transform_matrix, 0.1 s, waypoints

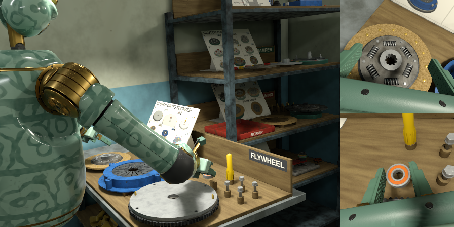R 615 -182 95, 81 8 -58, 10 -100 0, 39. L 572 426 145, 76 1 -65, 2 -100 0, 110. Base. Camera -384 -945 577, 72 67 -19, 67 -74 -7
right matrix: 0.576 0.096 0.812 0.615 0.055 -0.995 0.079 -0.182 0.816 -0.001 -0.579 0.095; gripper: 0.039
left matrix: 0.647 0.017 0.762 0.572 0.009 -1.000 0.015 0.426 0.762 -0.003 -0.647 0.145; gripper: 0.110
base: 0.000 0.000 0.000

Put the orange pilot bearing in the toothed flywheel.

right matrix: 0.574 0.096 0.813 0.591 0.053 -0.995 0.080 -0.180 0.817 -0.003 -0.576 0.098; gripper: 0.029
left matrix: 0.647 0.025 0.762 0.571 0.014 -1.000 0.021 0.426 0.762 -0.003 -0.647 0.145
